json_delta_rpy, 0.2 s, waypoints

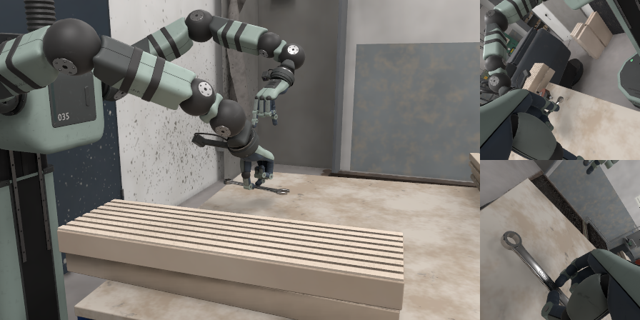R 576 59 869, 3 7 -100, 25 97 8, 3, tips 15 26 90, 15 48 92, 6 37 53, -8 35 48. L 513 275 979, -3 -7 -100, 26 96 -7, 60, tips 13 11 103, 13 -86 105, 5 -37 62, -9 -34 55. Camera 913 -799 1152, -39 89 -23, 92 40 -1

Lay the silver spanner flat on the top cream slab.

{"right": {"position": {"x": 26.9, "y": -86.5, "z": 50.0}, "rotation": {"roll": 0.0, "pitch": 0.0, "yaw": -0.5}, "grip": 0.00, "thumb": {"thumb_x": 0.4, "thumb_y": 5.4, "thumb_z": -2.1}, "index": {"index_x": 1.0, "index_y": -5.6, "index_z": -2.7}, "middle": {"middle_x": 0.0, "middle_y": 1.0, "middle_z": -0.1}, "ring": {"ring_x": 0.0, "ring_y": 0.6, "ring_z": -0.6}}, "left": {"position": {"x": 0.4, "y": -0.4, "z": 0.0}, "rotation": {"roll": -0.3, "pitch": 0.5, "yaw": 0.6}, "grip": 0.73, "thumb": {"thumb_x": 0.1, "thumb_y": 0.0, "thumb_z": 0.0}, "index": {"index_x": 0.0, "index_y": -3.1, "index_z": -1.2}, "middle": {"middle_x": 0.0, "middle_y": -0.2, "middle_z": -0.2}, "ring": {"ring_x": 0.0, "ring_y": -0.1, "ring_z": -0.7}}}
